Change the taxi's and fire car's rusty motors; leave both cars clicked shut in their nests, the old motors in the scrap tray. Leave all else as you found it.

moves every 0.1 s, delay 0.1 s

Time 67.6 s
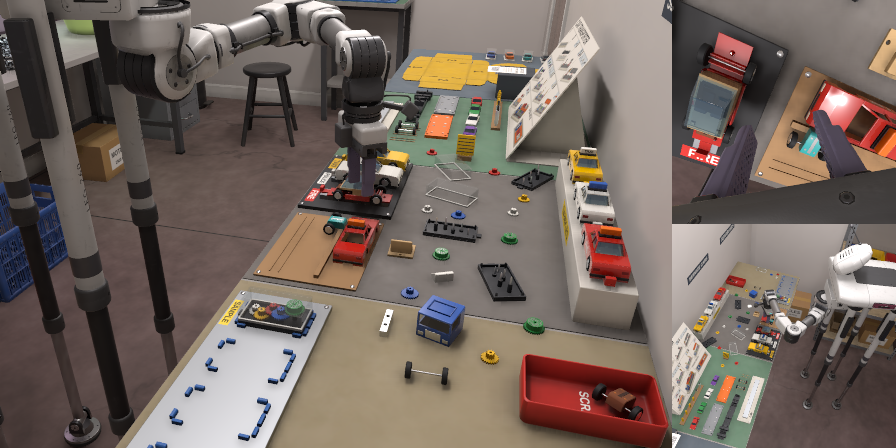C527 R512610502501600500529499404051e478549585

R502500519500520500500
R501500519500521500500
R501500519500521500500
R502501519500521500500
R502502518501519500500
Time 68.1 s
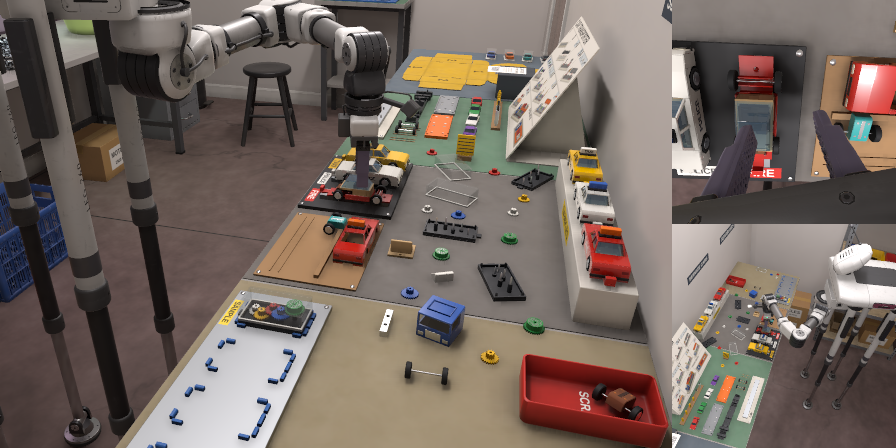C527 R513610511500600499493499400051e470551591

R501505514501515500500
R501508509500510500500
R500507505500505500500
hold
hold
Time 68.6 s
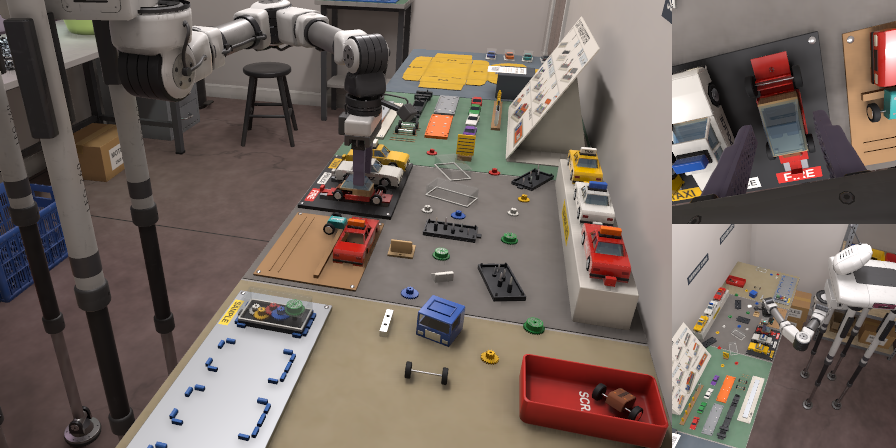C527 R514612516500600500474500403051e467553593

hold
R500507500
R500514500
R500515500
R500511500500500500480
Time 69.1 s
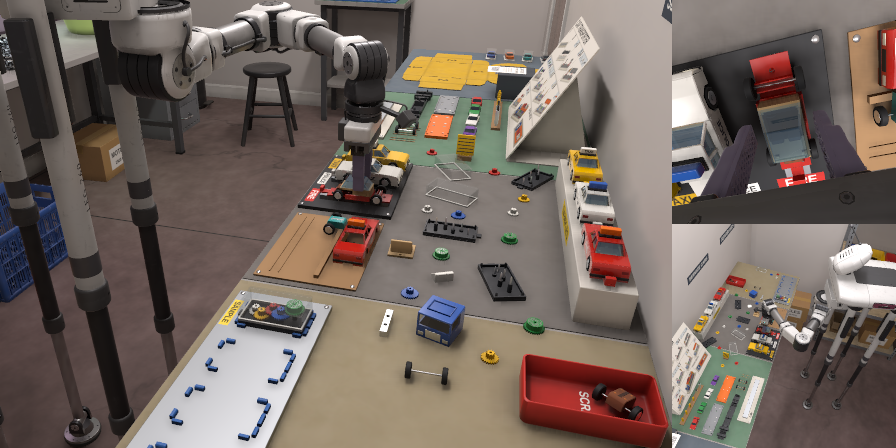C527 R514616517500600500474500403051e467555593

R500506500
hold
hold
hold
hold
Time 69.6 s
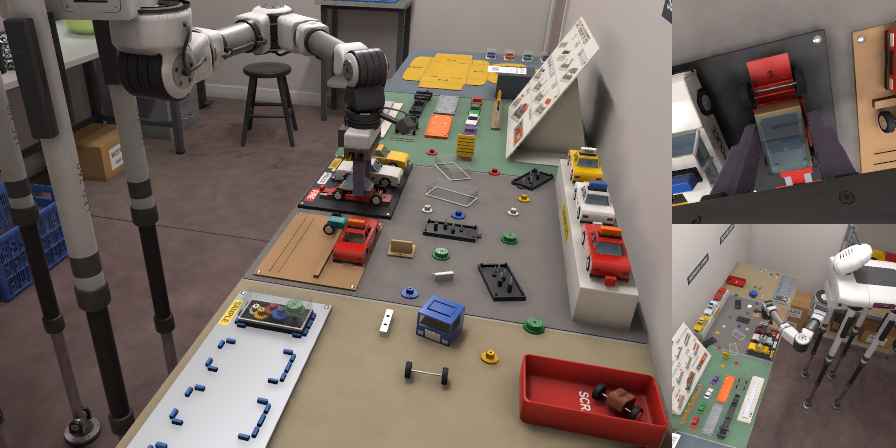C527 R514618517500600500474500403036e467556593

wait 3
R500495499
R500488499
R501476499
R503469497e503490498
R512475487e517491489
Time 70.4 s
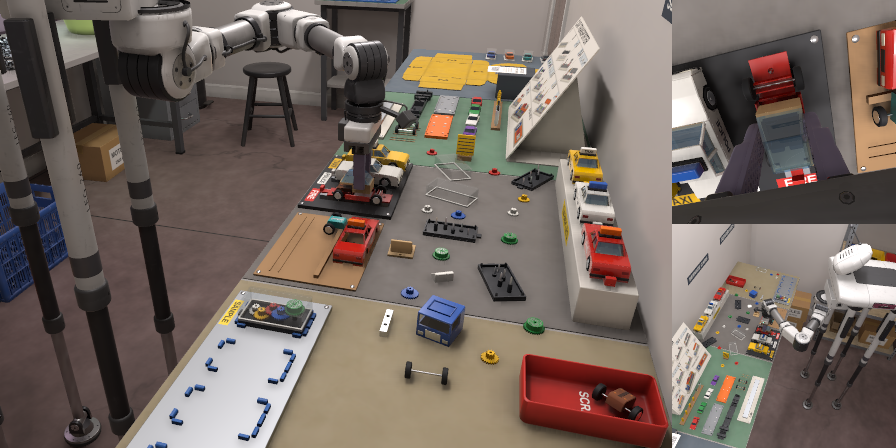C527 R514611516501600500474500403036e467552592

R521489475
R530505466
R533515463500501500500
R530526466
R524532472
